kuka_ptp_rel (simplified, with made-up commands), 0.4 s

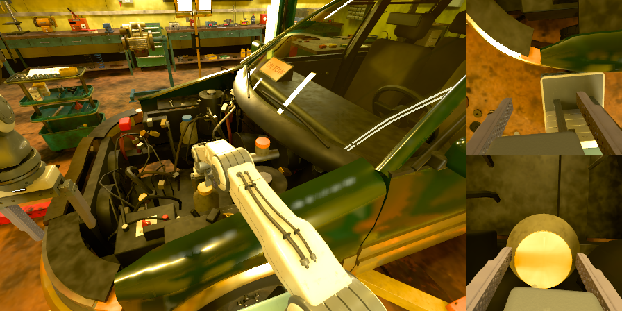R joints -8 81 42 -3 45 14, 920 -101 815, 21 -1 -98, -6 -100 0, 80. L joints 7 -4 120 0 64 -7, 568 220 1153, 0 0 -100, 0 -100 0, 80. Torso joints 761. Camera 243 -25 1516, 76 -23 -61, -30 -96 0

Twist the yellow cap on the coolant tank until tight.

R: PTP_REL {A1 4.26, A2 3.51, A3 -6.96, A4 14.81, A5 6.82, A6 -56.91}
